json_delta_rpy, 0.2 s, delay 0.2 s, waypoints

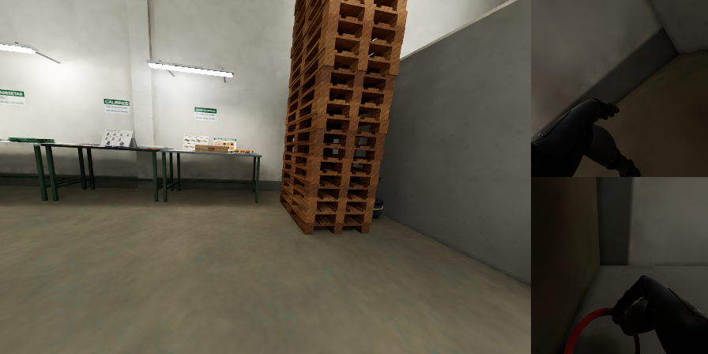R 740 -267 119, 46 -73 -51, 88 32 34, 0, tips 13 39 124, 17 53 126, 4 52 124, -12 46 121, -28 49 109. L 777 148 135, 44 -3 -90, -89 7 -44, 96, tips 15 12 123, 21 -106 124, 4 -106 125, -13 -107 122, -28 -104 102. Base. Camera -2328 1939 939, 97 -17 -17, -16 -99 6

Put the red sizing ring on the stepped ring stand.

{"right": {"position": {"x": 2.0, "y": -0.3, "z": 0.0}, "thumb": {"thumb_x": 5.6, "thumb_y": 23.1, "thumb_z": -10.0}, "index": {"index_x": 3.0, "index_y": -19.0, "index_z": -9.0}, "middle": {"middle_x": 0.4, "middle_y": -4.2, "middle_z": -2.0}, "ring": {"ring_x": 0.3, "ring_y": -1.1, "ring_z": -0.6}, "little": {"little_x": 0.1, "little_y": 0.8, "little_z": 0.0}}, "left": {"position": {"x": -0.7, "y": -0.8, "z": 0.2}}, "base": {"forward": 0.3, "left": 0.0, "turn_left": 0.0}}
